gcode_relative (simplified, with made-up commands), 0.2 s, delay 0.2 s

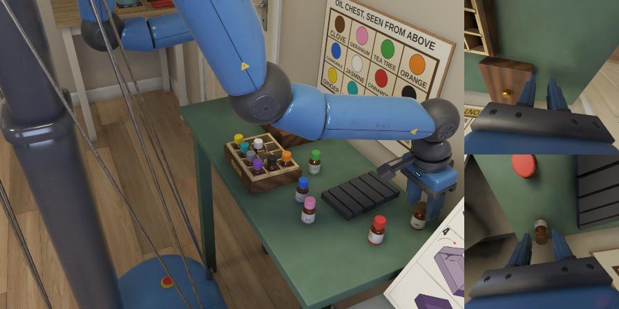R 563 -330 61, 21 0 -98, 1 100 0, 42. L 409 199 112, 21 0 -98, -1 100 0, 25. Base. Camera -34 -762 657, 30 75 -59, 92 -38 -1

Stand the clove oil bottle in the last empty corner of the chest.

T1 G91 G1 X0.4 Y-0.1 Z-0.5 A0.0 B0.0 C0.0 S0.0
